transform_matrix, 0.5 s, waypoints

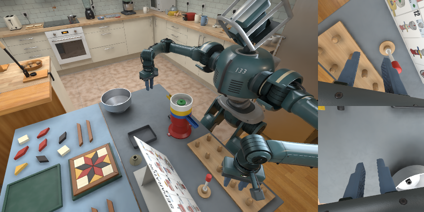R 418 -316 228, 5 1 -100, 97 26 5, 21. L 420 360 203, 1 -1 -100, 71 -71 1, 38. Base. Camera 751 469 779, -35 -69 -64, -88 47 -4
right matrix: -0.256 0.966 0.048 0.418 0.967 0.255 0.015 -0.316 0.002 0.050 -0.999 0.228; gripper: 0.021
left matrix: 0.707 0.707 0.013 0.420 0.707 -0.707 -0.008 0.360 0.003 0.015 -1.000 0.203; gripper: 0.038
base: 0.000 0.000 0.000

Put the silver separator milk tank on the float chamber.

right matrix: -0.257 0.963 0.084 0.484 0.967 0.256 0.022 -0.488 0.000 0.087 -0.996 0.166
left matrix: 0.707 0.707 0.012 0.420 0.707 -0.707 -0.007 0.360 0.003 0.014 -1.000 0.202
